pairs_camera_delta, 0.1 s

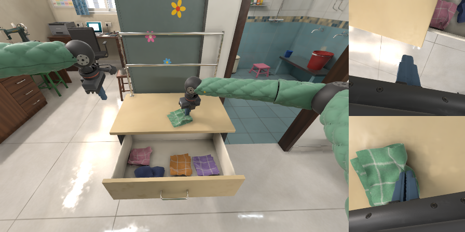R 77 -18 855, -8 63 77, 94 -21 27, 2. L -325 -88 653, -1 59 80, 3 80 -59, 0. Base. Head 0 39. Camera 1361, 0 -77 -64

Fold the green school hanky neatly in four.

R: position x=-7 y=-15 z=-17 rotation rx=-0.1 ry=+0.5 rz=-0.3 grip=+3 | L: position x=+0 y=+0 z=-1 | base forward=+0 left=+0 turn_left=+0.0
